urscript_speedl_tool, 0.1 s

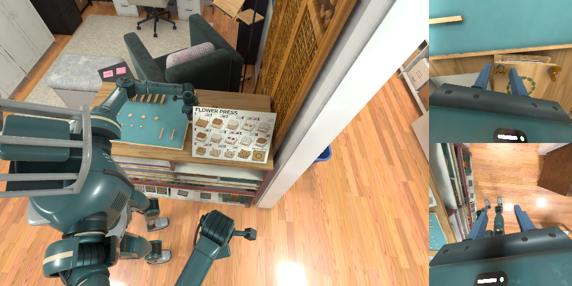R 15 709 88, 0 100 0, 20 0 -98, 58. L -125 1019 814, 1 100 0, 43 -1 90, 40. Base. Camera 1952, 1 85 52, 100 -1 0

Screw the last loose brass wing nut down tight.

speedl(in_tool([0.000, 0.000, 0.000, 0.00, 0.00, 0.00]), a=5) # right
rq_move(121) # right
speedl(in_tool([0.006, 0.002, 0.003, 0.05, -0.01, -2.12]), a=5) # left
rq_move(162) # left
set_base([0.000, 0.000, 0.00])
